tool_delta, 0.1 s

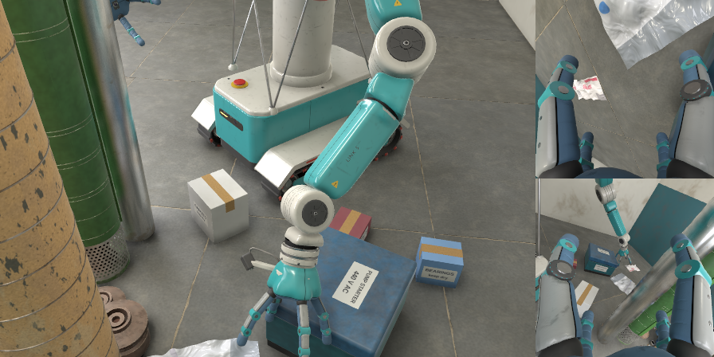R -318 379 1100, 62 7 -78, -77 24 -59, 126, tips 0 -73 123, 72 0 123, 0 72 123, -72 0 123. L 28 675 449, -15 84 -52, -33 46 83, 126, tips 0 80 119, 73 0 123, 0 -73 123, -74 0 123. Camera 840, 0 61 79, 100 0 0

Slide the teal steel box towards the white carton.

R500500500500500500500 L492506502500499501500t500502499i500500500m500500500r492500496
